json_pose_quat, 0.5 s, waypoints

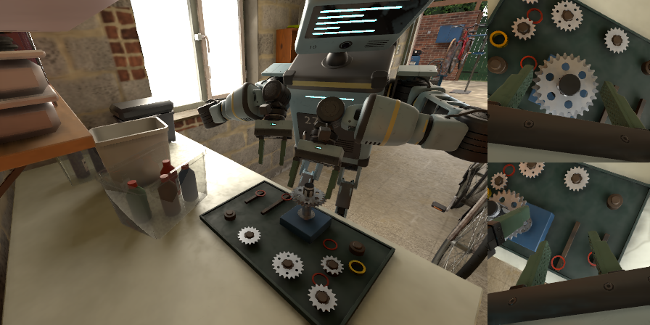R 490 -73 166, 53 18 -83, 31 -95 0, 51. L 536 59 137, 57 -3 -82, -5 -100 0, 90. Base. Camera 1036 187 480, -74 -49 -46, -53 85 -5
{"right": {"position": [0.490, -0.073, 0.166], "rotation": [0.047, -0.945, -0.151, -0.288], "gripper": 0.051}, "left": {"position": [0.536, 0.059, 0.137], "rotation": [0.007, 0.955, -0.022, 0.297], "gripper": 0.090}, "base": [0.000, 0.000, 0.000]}

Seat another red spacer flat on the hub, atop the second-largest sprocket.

{"right": {"position": [0.465, -0.053, 0.116], "rotation": [0.037, -0.952, -0.111, -0.281]}, "left": {"position": [0.524, 0.135, 0.177], "rotation": [0.008, 0.955, -0.022, 0.295]}}
